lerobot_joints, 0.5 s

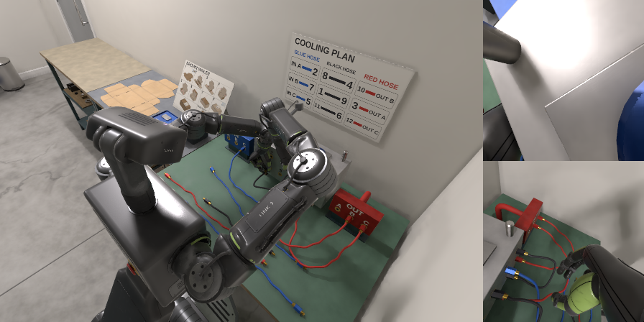R joints 122 11 -112 79 -73 108 -19, 501 -99 279, 15 12 -98, -17 -98 -14, 30, tips 15 24 124, 24 69 125, 6 69 125, -10 41 66, -22 39 60. L joints 91 9 -106 52 -81 84 -44, 592 61 74, 0 -53 -85, 8 -85 53, 9, tips 13 -34 124, 24 -59 126, 5 -57 126, -10 -43 56, -22 -42 51. Torso joints 448. Base. Camera -85 -413 922, 52 49 -70, 70 -72 2
{"right_j1.pos": 121.8, "right_j2.pos": 11.0, "right_j3.pos": -111.8, "right_j4.pos": 78.6, "right_j5.pos": -72.7, "right_j6.pos": 108.3, "right_j7.pos": -19.5, "right_grip.pos": 31, "right_thumb_x.pos": 14.9, "right_thumb_y.pos": 24.3, "right_thumb_z.pos": 124.3, "right_index_x.pos": 23.8, "right_index_y.pos": 69.3, "right_index_z.pos": 125.5, "right_middle_x.pos": 6.2, "right_middle_y.pos": 69.4, "right_middle_z.pos": 125.0, "right_ring_x.pos": -9.8, "right_ring_y.pos": 40.7, "right_ring_z.pos": 65.9, "right_little_x.pos": -21.5, "right_little_y.pos": 39.2, "right_little_z.pos": 60.0, "left_j1.pos": 91.4, "left_j2.pos": 9.1, "left_j3.pos": -105.6, "left_j4.pos": 52.0, "left_j5.pos": -81.4, "left_j6.pos": 84.2, "left_j7.pos": -44.3, "left_grip.pos": 9, "left_thumb_x.pos": 12.7, "left_thumb_y.pos": -33.5, "left_thumb_z.pos": 124.0, "left_index_x.pos": 23.8, "left_index_y.pos": -58.5, "left_index_z.pos": 125.6, "left_middle_x.pos": 4.6, "left_middle_y.pos": -56.6, "left_middle_z.pos": 125.9, "left_ring_x.pos": -10.0, "left_ring_y.pos": -43.1, "left_ring_z.pos": 55.6, "left_little_x.pos": -21.9, "left_little_y.pos": -41.8, "left_little_z.pos": 50.9, "t1.pos": 448.1, "forward.pos": 0.0, "left.pos": 0.0, "turn_left.pos": 0.0}

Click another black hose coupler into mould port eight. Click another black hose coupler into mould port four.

{"right_j1.pos": 121.5, "right_j2.pos": 10.8, "right_j3.pos": -111.9, "right_j4.pos": 77.9, "right_j5.pos": -72.9, "right_j6.pos": 108.2, "right_j7.pos": -20.0, "right_grip.pos": 31, "right_thumb_x.pos": 14.8, "right_thumb_y.pos": 23.6, "right_thumb_z.pos": 124.3, "right_index_x.pos": 23.8, "right_index_y.pos": 69.0, "right_index_z.pos": 125.6, "right_middle_x.pos": 6.2, "right_middle_y.pos": 69.3, "right_middle_z.pos": 125.1, "right_ring_x.pos": -9.8, "right_ring_y.pos": 40.7, "right_ring_z.pos": 66.0, "right_little_x.pos": -21.3, "right_little_y.pos": 39.2, "right_little_z.pos": 60.0, "left_j1.pos": 91.8, "left_j2.pos": 9.5, "left_j3.pos": -106.1, "left_j4.pos": 53.2, "left_j5.pos": -83.8, "left_j6.pos": 80.6, "left_j7.pos": -41.6, "left_grip.pos": 0, "left_thumb_x.pos": 18.1, "left_thumb_y.pos": -63.1, "left_thumb_z.pos": 111.5, "left_index_x.pos": 20.9, "left_index_y.pos": -42.8, "left_index_z.pos": 119.4, "left_middle_x.pos": 4.6, "left_middle_y.pos": -40.4, "left_middle_z.pos": 116.9, "left_ring_x.pos": -10.1, "left_ring_y.pos": -43.4, "left_ring_z.pos": 55.4, "left_little_x.pos": -21.5, "left_little_y.pos": -41.8, "left_little_z.pos": 50.9, "t1.pos": 448.1, "forward.pos": -0.1, "left.pos": 0.0, "turn_left.pos": 0.0}
